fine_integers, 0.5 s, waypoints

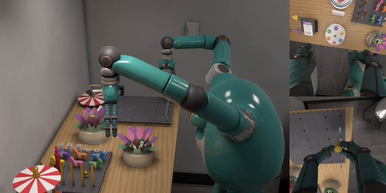R 278 -531 174, 1 -1 -100, -99 11 -1, 10, tips 0 -15 145, 12 13 147, -12 11 146. L 489 375 440, 0 1 -100, 0 -100 -1, 126, tips 0 75 145, 12 -74 147, -12 -74 147. Base. Camera 344 1600 1148, 2 -89 -45, -100 -2 -2
27784,-53096,17363,20967,-23344,212,1011,0,-1513,14510,1152,1295,14675,-1151,1121,14626,48882,37477,44043,-31319,7,62,12610,0,7514,14545,1151,-7406,14654,-1152,-7406,14654,0,0,0

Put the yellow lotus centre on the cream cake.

33495,-33817,18981,20722,-23325,402,0,0,-1066,14362,1152,830,14510,-1151,792,14527,48881,37469,44028,-31322,8,61,12610,0,7515,14544,1151,-7407,14654,-1152,-7406,14654,-2,15,2
